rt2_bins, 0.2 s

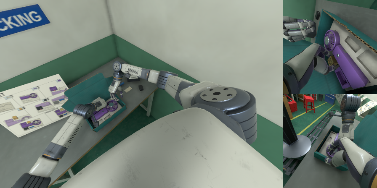R 508 -139 901, -30 -5 -95, -17 99 0, 20, tips 15 29 124, 24 64 126, 7 65 126, -10 40 66, -22 39 59. L 563 8 841, 51 16 -84, -10 99 13, 16, tips 15 -26 124, 16 -68 125, 7 -45 63, -10 -43 56, -22 -42 51. Base. Camera 107 -42 1518, 45 -33 -83, -60 -80 0

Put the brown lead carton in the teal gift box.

0 128 128 128 128 128 128 202 128 128 128 128 128 128 128 128 128 128 128 128 128 128 128 128 128 127 124 134 129 254 129 128 128 128 128 128 128 128 128 128 128 128 128 128 128 128 128 128
